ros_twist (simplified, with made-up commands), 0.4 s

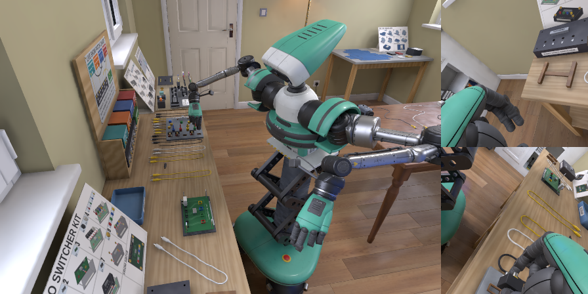R 262 -515 64, 0 0 -100, 36 93 0, 6, tips 15 32 124, 15 63 125, 7 43 65, -10 41 58, -21 41 52. L 421 430 203, 1 0 -100, -92 -39 -1, 22, tips 15 -28 124, 24 -65 125, 7 -65 125, -10 -40 66, -21 -39 59. Base. Camera 855 728 805, -43 -72 -54, -86 51 1

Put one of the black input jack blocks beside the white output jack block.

right_twist: {linear: {x: 0.001, y: 0.003, z: 0.049}, angular: {x: 0.00, y: 0.00, z: 0.00}}
right_gripper: {position: 0.000}
right_thumb: {thumb_x: 0.000, thumb_y: 0.000, thumb_z: 0.000}
right_index: {index_x: 0.000, index_y: 0.000, index_z: 0.000}
right_middle: {middle_x: 0.000, middle_y: 0.003, middle_z: -0.004}
right_ring: {ring_x: -0.001, ring_y: 0.006, ring_z: -0.006}
right_little: {little_x: -0.001, little_y: 0.002, little_z: -0.004}
left_twist: {linear: {x: 0.000, y: 0.000, z: 0.000}, angular: {x: 0.00, y: 0.00, z: 0.00}}
left_gripper: {position: 0.022}
left_thumb: {thumb_x: 0.000, thumb_y: 0.000, thumb_z: 0.000}
left_index: {index_x: 0.000, index_y: 0.000, index_z: 0.000}
left_middle: {middle_x: 0.000, middle_y: 0.000, middle_z: 0.000}
left_ring: {ring_x: 0.000, ring_y: 0.000, ring_z: 0.000}
left_little: {little_x: 0.000, little_y: 0.000, little_z: 0.000}
cmd_vel: {linear: {x: 0.000, y: 0.000}, angular: {z: 0.000}}
